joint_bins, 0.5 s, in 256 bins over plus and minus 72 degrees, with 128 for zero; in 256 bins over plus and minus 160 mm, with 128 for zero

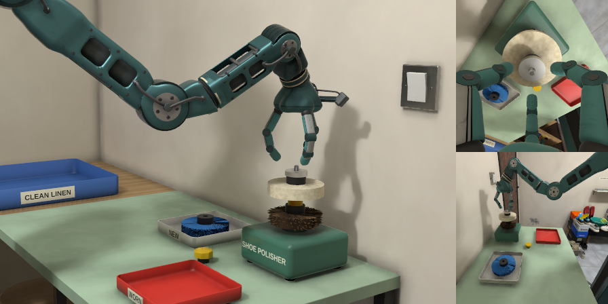R joints -11 44 80 20 -88 154, 620 145 242, 0 0 -100, -73 -68 0, 62, tips 0 -40 153, 34 20 152, -34 20 152. Torso joints 746. Base. Camera 305 -1165 479, 13 98 -17, 99 -13 1

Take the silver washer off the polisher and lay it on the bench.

128 125 122 128 137 125 79 128 134 128 120 124 128 133 125 128 128 128 128 128
